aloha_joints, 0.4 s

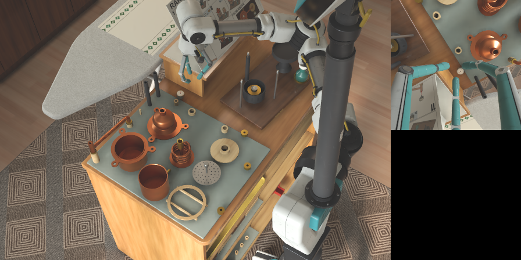R joints 109 50 -89 98 99 -100 20, 627 -283 215, 3 -1 -100, 88 48 3, 30, tips 0 -22 200, 19 11 200, -19 11 200. Torso joints 281. Base. Camera -146 678 1615, 37 -45 -81, -81 -58 -4
[1.911, 0.871, -1.546, 1.714, 1.723, -1.742, 0.357, 0.17, 0.000, -0.022, 0.200, 0.019, 0.011, 0.200, -0.019, 0.011, 0.200, 0.281, 0.000, 0.000, 0.000]

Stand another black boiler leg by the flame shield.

[1.864, 0.532, -1.551, 1.204, 1.654, -1.722, 0.152, 0.17, 0.000, -0.021, 0.200, 0.019, 0.010, 0.200, -0.019, 0.011, 0.200, 0.280, 0.000, 0.000, 0.000]
